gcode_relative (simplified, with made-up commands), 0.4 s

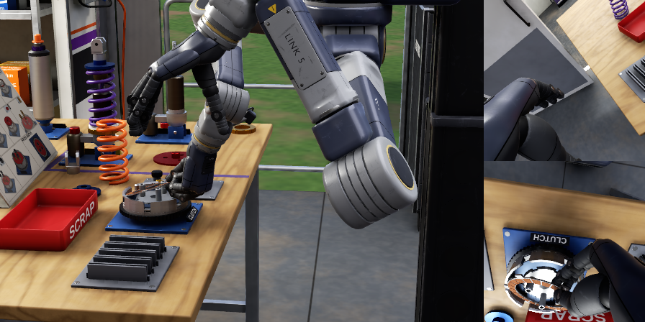R 431 -87 91, 81 -44 -39, -30 26 -92, 0, tips 14 39 124, 24 53 126, 7 54 124, -10 43 56, -22 42 51. L 305 370 328, 0 0 -100, -100 0 0, 96, tips 15 12 123, 21 -106 124, 4 -106 125, -13 -107 122, -28 -104 102. Base. Camera 61 1433 603, 14 -95 -29, -99 -15 -1

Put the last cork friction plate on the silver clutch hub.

T1 G91 G1 X-0.2 Y0.3 Z-0.8 A0.0 B0.0 C0.0 S8.2
T1 M100 (thumb) -0.3 -4.2 0.3
T1 M100 (index) 0.1 4.6 0.2
T1 M100 (middle) 0.1 4.5 0.2
